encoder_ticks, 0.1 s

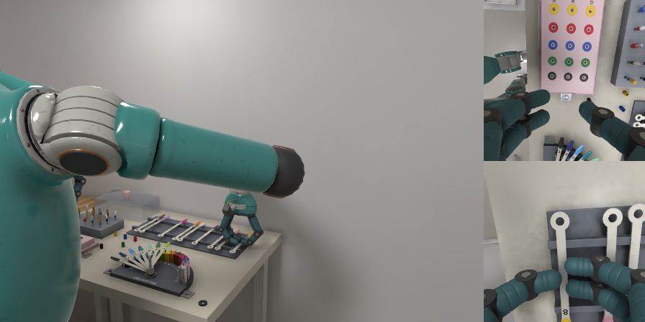R joints 55 61 -53 87 75 -84 -46, 482 -337 15, -2 -1 -100, 17 99 -1, 2, tips 0 -11 130, 12 8 131, -12 8 131. L joints 101 51 -88 125 -87 75 84, 331 79 143, 0 1 -100, 99 -16 0, 29, tips 0 24 146, 12 -22 147, -12 -22 147. Torso joints 483. Base. Camera -436 -586 474, 94 25 -23, 26 -96 1
2676,2743,1445,3034,2900,1092,1523,2,0,-11,130,12,8,131,-12,8,131,3192,2623,1047,3465,1056,2903,3008,29,0,24,146,12,-22,147,-12,-22,147,483,0,0,2048

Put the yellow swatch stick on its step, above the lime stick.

2676,2744,1445,3034,2900,1091,1524,0,0,-8,128,12,7,129,-12,6,129,3192,2623,1048,3465,1056,2903,3008,29,0,24,145,12,-22,147,-12,-22,147,483,0,0,2048
